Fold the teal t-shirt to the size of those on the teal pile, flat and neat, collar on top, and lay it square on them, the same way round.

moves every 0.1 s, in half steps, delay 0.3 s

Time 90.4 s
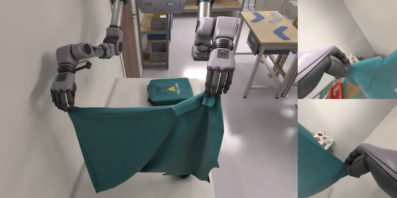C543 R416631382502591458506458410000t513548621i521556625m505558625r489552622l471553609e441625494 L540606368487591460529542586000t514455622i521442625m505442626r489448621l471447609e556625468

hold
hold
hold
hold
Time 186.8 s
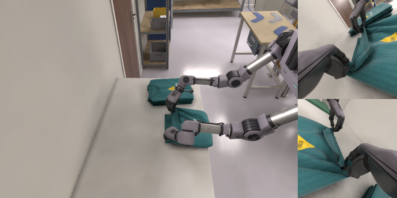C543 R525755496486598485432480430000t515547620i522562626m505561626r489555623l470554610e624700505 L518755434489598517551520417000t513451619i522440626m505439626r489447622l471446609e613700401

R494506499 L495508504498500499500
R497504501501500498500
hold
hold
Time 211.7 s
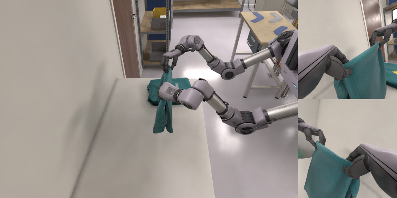C543 R516667489475581447417454469003t515538624i521556626m505556625r489554621l471550609e612686508 L511667440487581557575546452003t514464624i521446626m505445625r489447622l472452609e600685401

hold
hold
hold
B502497500
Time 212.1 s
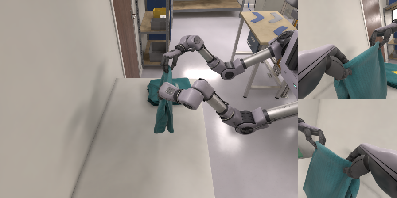C543 R516667489475581447417454469003t515538624i521556626m505556625r489554621l471550609e612686508 L511667440487581557575546452003t514464624i521446626m505445625r489447622l472452609e600685401

B506492501
R498498504 B512486503
B517479504
B521473505
B525468506
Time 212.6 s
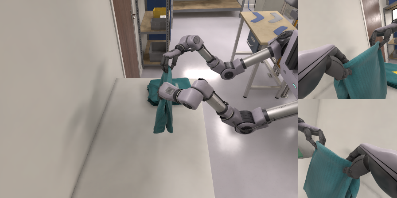C543 R516667490475581447417454469003t515538624i521556626m505556625r489554621l471550609e611686509 L510667441487581557575545452003t514464624i521446626m505445625r489447622l472452609e599685402

B530463507
B533459507
B537454508
B540450509
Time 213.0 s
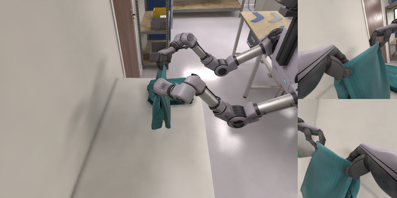C543 R508667500476581447417454467003t515538624i521556626m505556625r489554621l471550609e603685520 L503667450487581557576545453003t514464624i521446626m505445625r489447622l472452609e593685412

B542447510
B543446510
B545445510
B546444510
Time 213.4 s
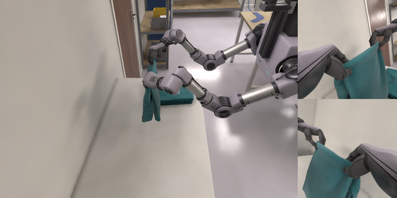C543 R493667516477581446418454465003t515538624i521556626m505556625r489554621l471550609e588685539 L489667466485581557577545455003t514464624i521446626m505445625r489447622l472452609e580685431

B546444511
B544446510
B543446510
B541448509
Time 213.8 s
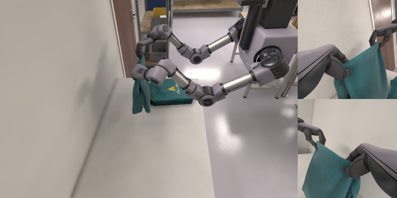C543 R474667536479581445419454463003t515538624i521556626m505556625r489554621l471550609e568685561 L472667486484581556578545457003t514464624i521446626m505445625r489447622l472452609e564685453

Rm500487494 B539451509
B537454509
B534458508
Ri498474487 B529464506
